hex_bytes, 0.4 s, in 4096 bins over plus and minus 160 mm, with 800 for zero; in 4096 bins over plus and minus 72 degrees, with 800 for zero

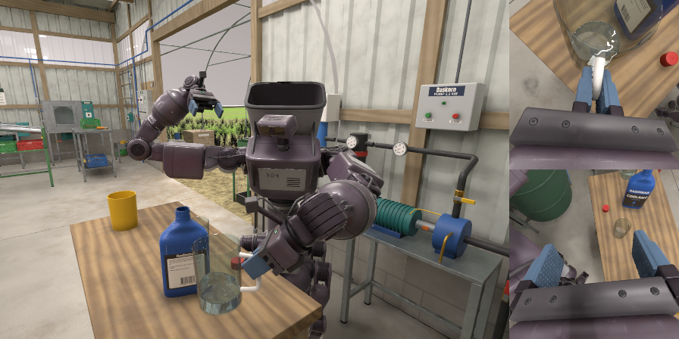R -177 34 1055, 41 57 -71, -82 -10 -56, 94. L -3 317 484, -71 69 16, 26 4 97, 10. Camera 473, 0 24 97, 100 0 0

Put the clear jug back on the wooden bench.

8008008008008008000006177D99867E68467E4FF9
